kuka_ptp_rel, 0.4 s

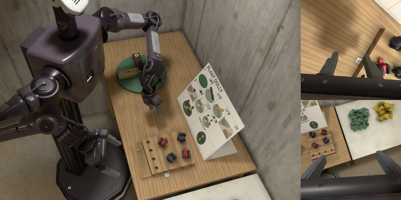R joints 80 113 -53 144 -63 15 -71, 391 -313 445, 60 24 -76, 40 -91 3, 110. L joints 46 55 -78 123 -67 -46 26, 366 162 117, 28 -5 -96, 85 -45 27, 54. Torso joints 871. Base. Camera 650 -731 1393, -21 58 -79, 93 37 3

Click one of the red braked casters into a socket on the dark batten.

R: PTP_REL {A1 0.10, A2 0.22, A3 -0.05, A4 0.17, A5 0.09, A6 0.08, A7 0.01}
L: PTP_REL {A1 17.37, A2 -22.52, A3 -11.86, A4 -16.02, A5 -14.90, A6 9.58, A7 26.33}
L: GRIP(58.2)
